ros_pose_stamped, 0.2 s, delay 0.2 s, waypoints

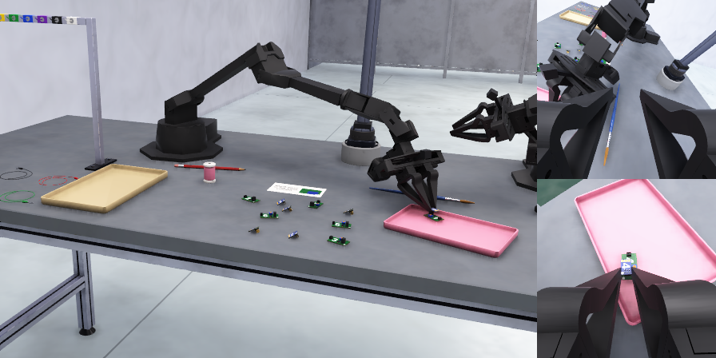R 372 162 26, 47 45 -76, 68 -73 -2, 11. L 267 209 155, -25 -87 -42, -96 16 22, 31. Camera 1492 97 413, -93 -21 -30, -23 97 2
right_pose: {position: {x: 0.3723, y: 0.1620, z: 0.0259}, orientation: {x: -0.873, y: -0.341, z: -0.321, w: 0.135}}
right_gripper: {position: 0.0109}
left_pose: {position: {x: 0.2674, y: 0.2086, z: 0.1554}, orientation: {x: 0.588, y: -0.605, z: 0.269, w: 0.465}}
left_gripper: {position: 0.0309}

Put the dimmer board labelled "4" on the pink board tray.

right_pose: {position: {x: 0.3726, y: 0.1616, z: 0.0233}, orientation: {x: -0.872, y: -0.338, z: -0.326, w: 0.136}}
right_gripper: {position: 0.0011}
left_pose: {position: {x: 0.2668, y: 0.2093, z: 0.1559}, orientation: {x: 0.587, y: -0.607, z: 0.266, w: 0.465}}
